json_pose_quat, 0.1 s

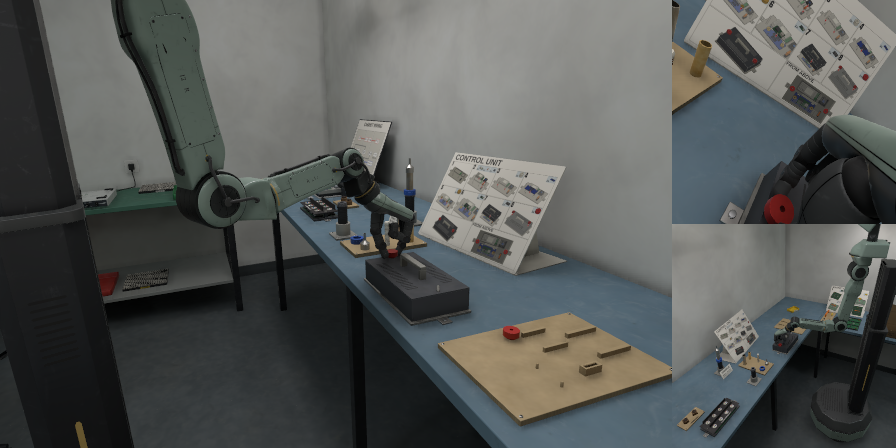R 597 78 877, 0 0 -100, 97 -26 0, 12, tips 11 34 147, 25 76 150, 8 54 76, -13 52 68. Base. Camera -57 -763 1255, 48 83 -27, 86 -51 -5
{"arm": {"position": [0.597, 0.078, 0.877], "rotation": [0.002, -0.793, -0.609, 0.001], "gripper": 0.012, "thumb": [0.011, 0.034, 0.147], "index": [0.025, 0.076, 0.150], "middle": [0.008, 0.054, 0.076], "ring": [-0.013, 0.052, 0.068]}, "base": [0.000, 0.000, 0.000]}

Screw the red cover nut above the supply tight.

{"arm": {"position": [0.595, 0.076, 0.877], "rotation": [0.001, -0.796, -0.605, 0.002], "index": [0.024, 0.076, 0.150]}}
